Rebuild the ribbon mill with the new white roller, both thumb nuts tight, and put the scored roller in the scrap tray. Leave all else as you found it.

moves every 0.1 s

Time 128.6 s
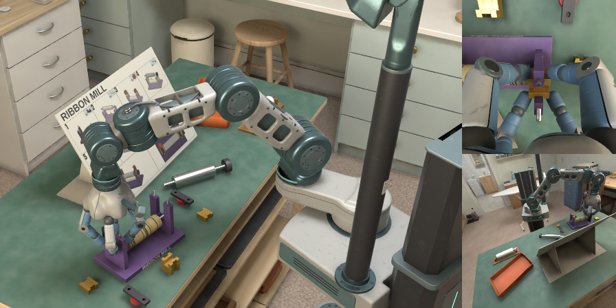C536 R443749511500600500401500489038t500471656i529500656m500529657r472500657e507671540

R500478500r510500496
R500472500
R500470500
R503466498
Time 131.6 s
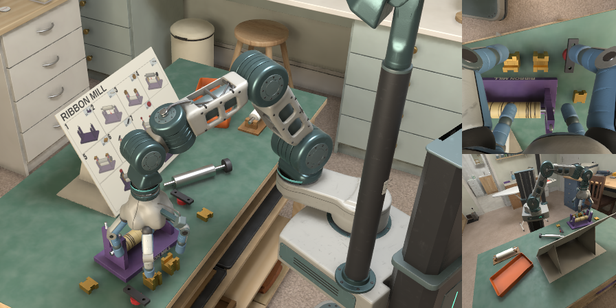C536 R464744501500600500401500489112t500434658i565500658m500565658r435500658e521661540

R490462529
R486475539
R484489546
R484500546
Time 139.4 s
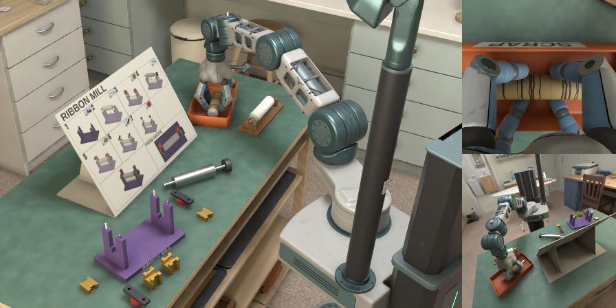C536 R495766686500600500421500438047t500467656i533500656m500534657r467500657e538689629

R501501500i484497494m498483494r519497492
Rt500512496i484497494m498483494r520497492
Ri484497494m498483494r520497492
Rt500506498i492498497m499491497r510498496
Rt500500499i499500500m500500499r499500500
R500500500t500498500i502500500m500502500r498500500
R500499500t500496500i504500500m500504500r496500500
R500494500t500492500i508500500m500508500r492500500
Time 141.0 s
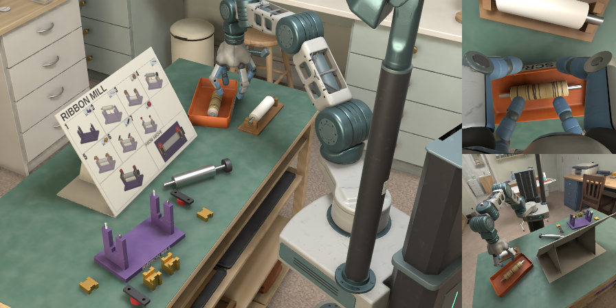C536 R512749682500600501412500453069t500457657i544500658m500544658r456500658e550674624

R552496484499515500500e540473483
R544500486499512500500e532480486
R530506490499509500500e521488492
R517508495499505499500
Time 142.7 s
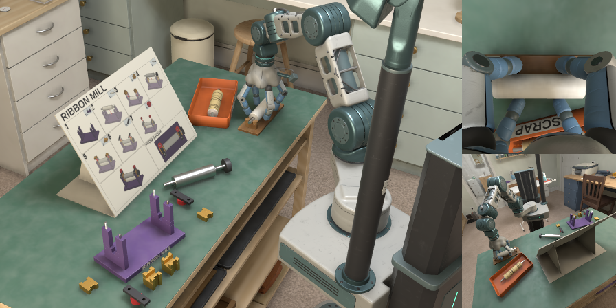C536 R532763675500600500405500469069t500456657i544500658m500544658r456500658e566666620

hold
hold
Rt500506500i493500500m500494500r506500500
Rt500512500i487500500m500488500r512500500
Rt500512500i487500500m500487500r513500500
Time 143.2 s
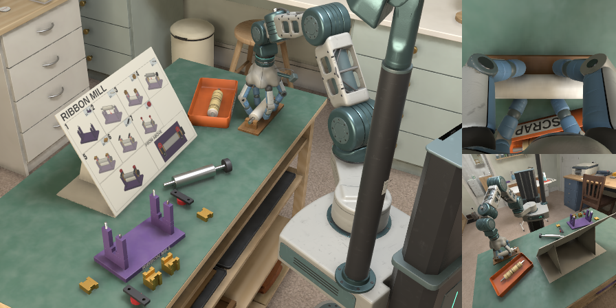C536 R532763675500600500405500469053t500465658i536500658m500537658r463500658e566666620

Rt500511500i489500500m500488500r512500500
Rt500502499i495500498m500495498r505500498
Rt500507496i487500494m500487494r513500494
Rt500513493i479500490m500479490r521500490
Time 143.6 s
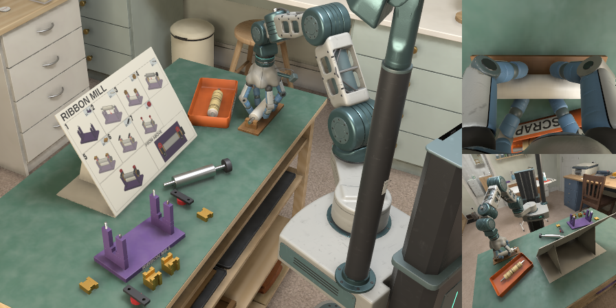C536 R532763675500600500405500469049t500467657i533500658m500534658r466500658e566666620

Ri480500491r520500491
Rm500481492
Rt500511496
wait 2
R499497500
R499488500
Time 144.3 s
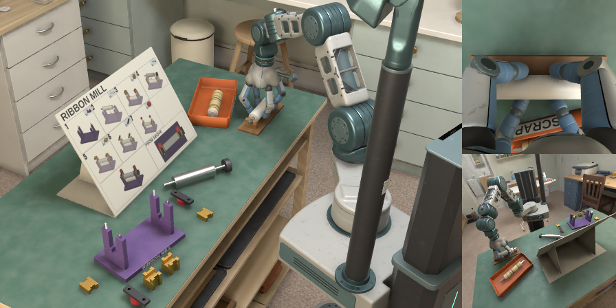C536 R532762675500600500405500469048t500467656i533500657m500534657r466500657e566666620

R499477498
R495467490500501500500
R489463480
R482470467500501500500
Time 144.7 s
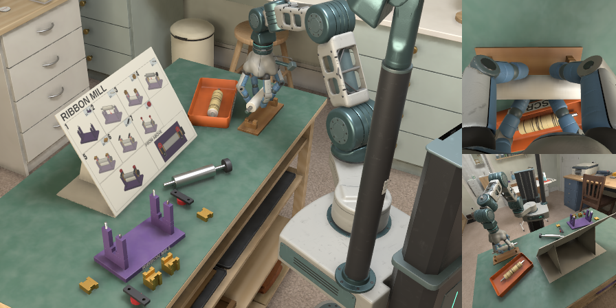C536 R529749669500600500405500470048t500467656i532500657m500534657r466500657e567661614

R478480458500502500500
R475488453
R473491451499502500500
R473493451
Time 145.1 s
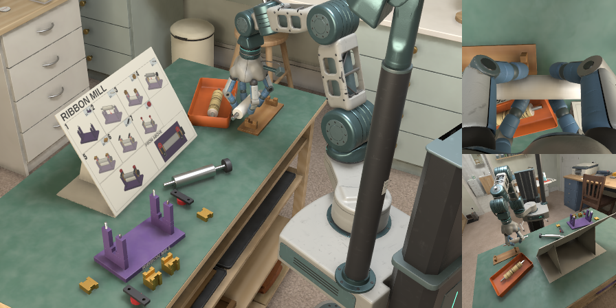C536 R519744649499600501404500472047t500467656i532500657m500534657r466500657e567656601

R474493452499502499500
R474493451
R474492451499502500500
R474492452e498497484
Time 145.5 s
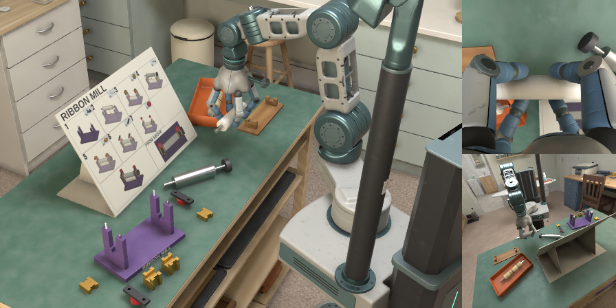C536 R508742628500600500403500475047t500467656i532500657m500534657r466500657e565653591

R474493452499502500500e496498486
R474493452500502500500e493498486
R474493451500502500500
R474493451499502500500
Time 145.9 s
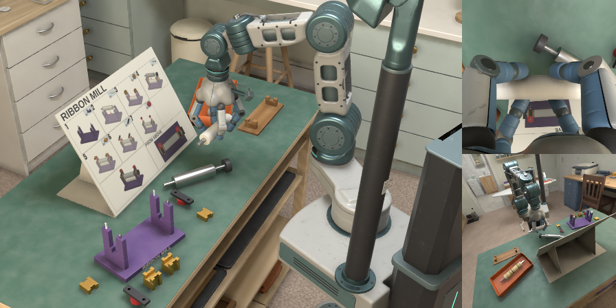C536 R497739607500600501402500478047t500467656i532500657m500534657r466500657e563652585

R474493452499502500500
R473493452
R474492451500502500500
R474492452
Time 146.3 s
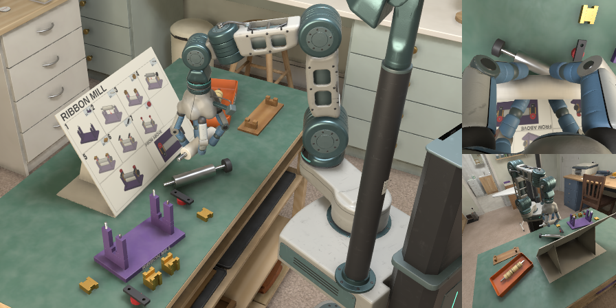C536 R486736586500600501402501481047t500467656i532500657m500534657r466500657e556652579

R474493452499502501500
R474493452499502501500
R474493452499502500500
R473493451
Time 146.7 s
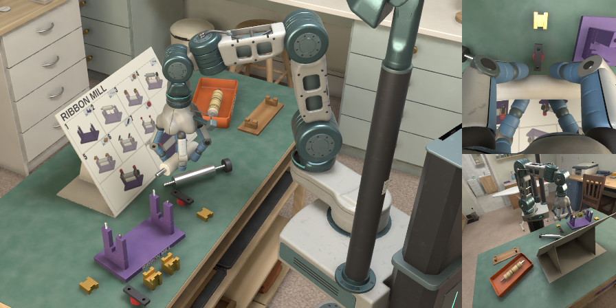C536 R475733565500600500401500484047t500467656i532500657m500534657r466500657e547652573

R474493452500502500500
R474493452
R474493452500501501500
R474494452500501501500
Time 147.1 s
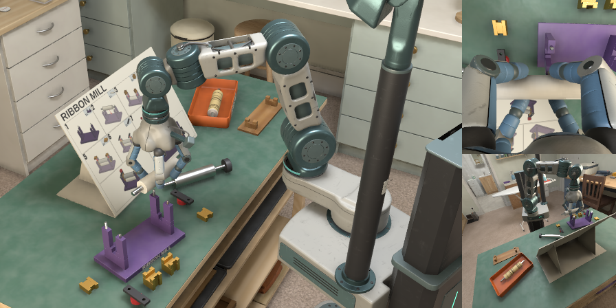C536 R465731544500600501401500487047t500467656i532500657m500534657r466500657e535654563

R475496452499502500500
R476507456499502500500
R480518463
R488523476500501501500
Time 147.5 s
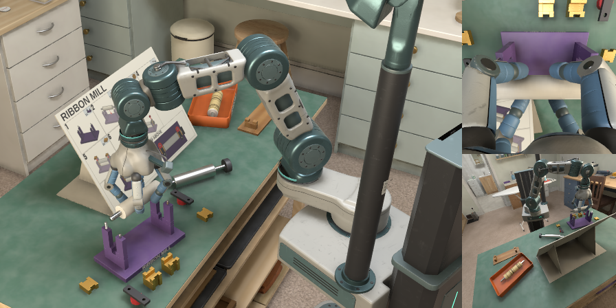C536 R456735527501600500401501489047t500467656i532500657m500534657r466500657e523658552

R495522490
R499513499
R500504501
hold
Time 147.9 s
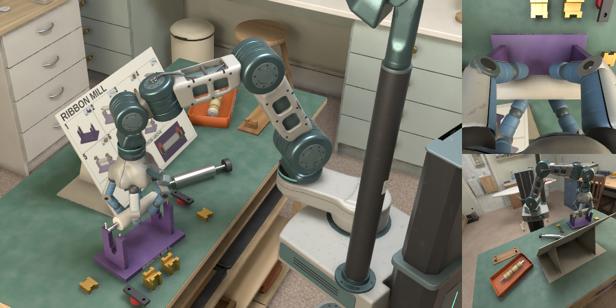C536 R455740525500600500401500489047t500467656i532500657m500534657r466500657e521659550

hold
hold
hold
R500509500
R500520500
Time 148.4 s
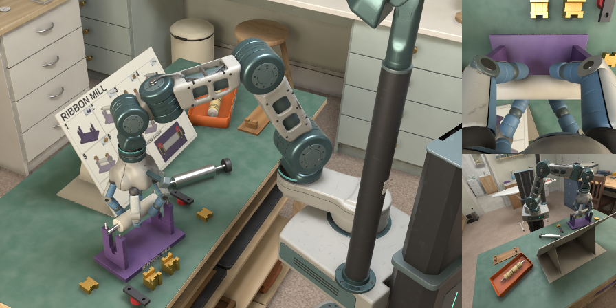C536 R455743525500600500401500489047t500467656i532500657m500534657r466500657e520659550

R500528500
R501529500
R501524500
R501518501
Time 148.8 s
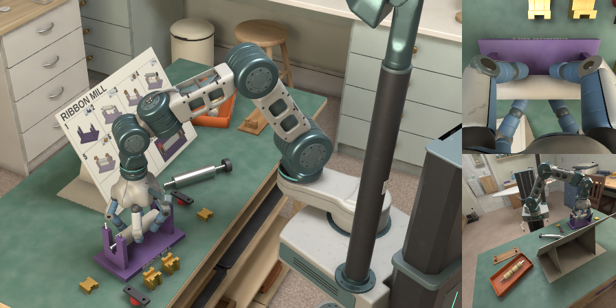C536 R455754525500600500401500489047t500467656i532500657m500534657r466500657e517662549

R500513501
R500510501
R500506500
hold
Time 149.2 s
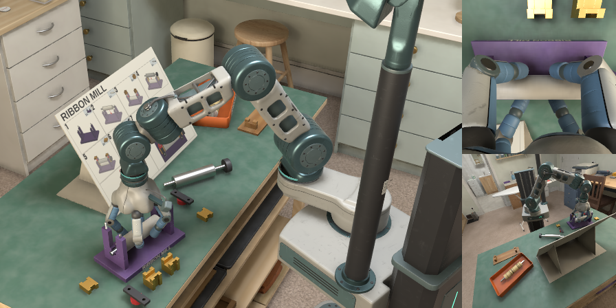C536 R455758525500600500401500489047t500467656i532500657m500534657r466500657e516663549

hold
Rt500505498i490499496m500490496r510499496
R500499500t500499500i499500500m500499500r500500501
R500498500t500498500i502500500m500502500r498500500
R500497500t500496500i504500500m500504500r496500500
R500490500t500490501i512500500m500510500r490500500
R500483500t500483501i518500500m500516500r484500500e505499504
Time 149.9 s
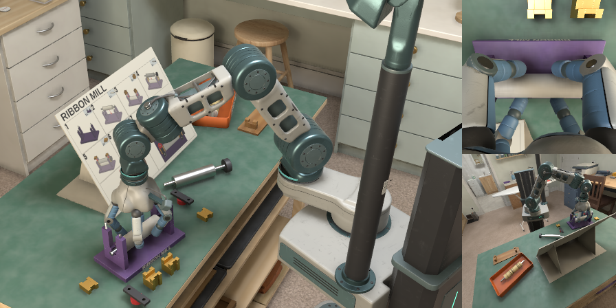C536 R455756525500600500401500489059t500461657i538500657m500539657r461500657e517662549

R501478500t500488500i513500500m500512500r488500500
R501476501i506500500m500506500r494500500
R500474500
R501475498
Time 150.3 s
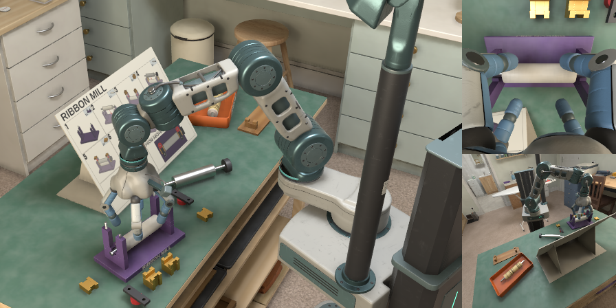C536 R455746525500600500401500489082t500449657i550500657m500550657r450500657e520661551

R510481491t500501501
R520490483
R527506477
R529520475
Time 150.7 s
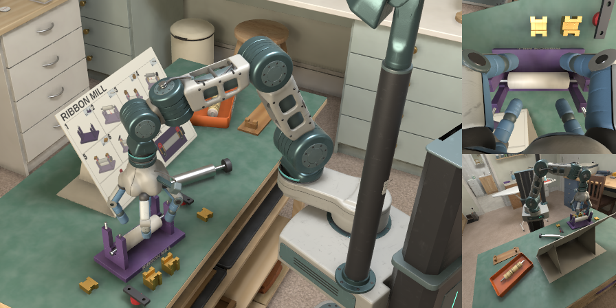C536 R462742519500600500401500489081t500450658i550500657m500550657r450500657e525658550

R529528475
R527528478
R519524484
R511519491
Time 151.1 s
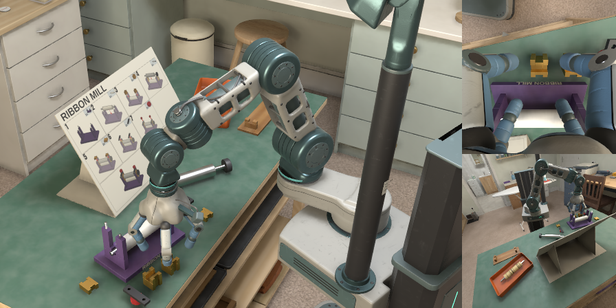C536 R473754510500600500401500490081t500450658i550500657m500550657r450500657e527657546

R505511496
hold
hold
hold
hold
